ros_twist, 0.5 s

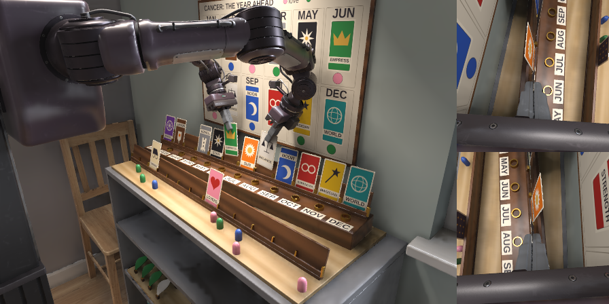R 611 -198 1090, -5 53 -85, 100 1 -5, 0. L 616 -16 1091, -7 -53 -85, -100 -1 9, 0. Base. Camera -185 -823 1428, 65 67 -36, 71 -71 -2

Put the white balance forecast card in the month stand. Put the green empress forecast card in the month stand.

right_twist: {linear: {x: -0.001, y: 0.001, z: -0.012}, angular: {x: 0.00, y: 0.00, z: 0.00}}
right_gripper: {position: 0.000}
left_twist: {linear: {x: -0.002, y: -0.001, z: -0.015}, angular: {x: 0.00, y: 0.00, z: 0.00}}
left_gripper: {position: 0.000}
cmd_vel: {linear: {x: 0.000, y: 0.000}, angular: {z: 0.000}}
